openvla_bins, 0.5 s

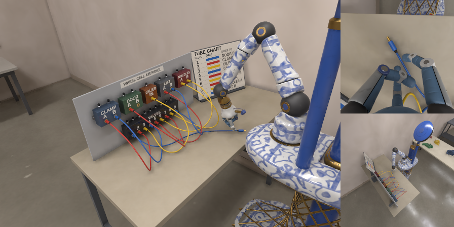R 360 69 1330, 41 74 53, -85 52 -5, 31, tips 0 28 102, 19 10 147, -18 11 147. Base. Camera 814, -9 -85 -51

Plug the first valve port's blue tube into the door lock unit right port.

123 129 125 149 179 91 55 128 128 128 128 128 128 128 128 128 128 128 128
